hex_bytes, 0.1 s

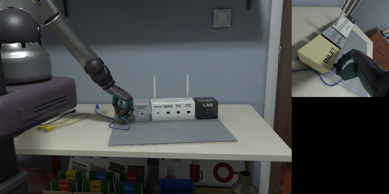R -109 336 1118, -6 100 3, 100 6 5, 9, tips 15 34 124, 23 59 126, 7 58 125, -10 43 56, -22 42 51. Base. Camera 386, -1 23 97, 100 3 0

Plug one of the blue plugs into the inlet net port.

81D80D8007BE7F6804FFF8008008008008008008008008008008008008008008007FC7FE7FE
